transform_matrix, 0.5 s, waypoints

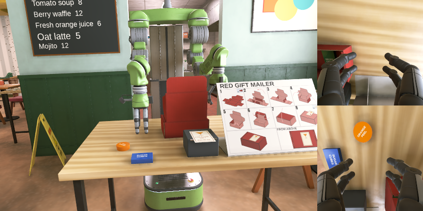R 652 -198 88, 0 0 -100, -100 3 0, 80, tips 18 -48 146, 18 48 147, -18 48 147, -18 -48 147. L 446 209 140, 1 -1 -100, -2 100 -1, 66, tips 18 42 147, 18 -41 147, -18 -41 147, -18 41 147. Base. Camera 1499 -174 368, -97 6 -22, 7 100 -4
right matrix: -0.029 -1.000 0.003 0.652 -1.000 0.029 0.002 -0.198 -0.003 -0.002 -1.000 0.088; gripper: 0.080; thumb: 0.018 -0.048 0.146; index: 0.018 0.048 0.147; middle: -0.018 0.048 0.147; ring: -0.018 -0.048 0.147
left matrix: -1.000 -0.021 0.009 0.446 -0.021 1.000 -0.009 0.209 -0.009 -0.010 -1.000 0.140; gripper: 0.066; thumb: 0.018 0.042 0.147; index: 0.018 -0.041 0.147; middle: -0.018 -0.041 0.147; ring: -0.018 0.041 0.147
base: 0.000 0.000 0.000

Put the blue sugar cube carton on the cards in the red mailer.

right matrix: -0.029 -1.000 0.004 0.651 -1.000 0.029 0.002 -0.198 -0.002 -0.004 -1.000 0.089; gripper: 0.079
left matrix: -1.000 -0.021 0.012 0.445 -0.021 1.000 -0.009 0.209 -0.012 -0.010 -1.000 0.141; gripper: 0.067; thumb: 0.018 0.041 0.147
base: 0.045 0.000 0.000
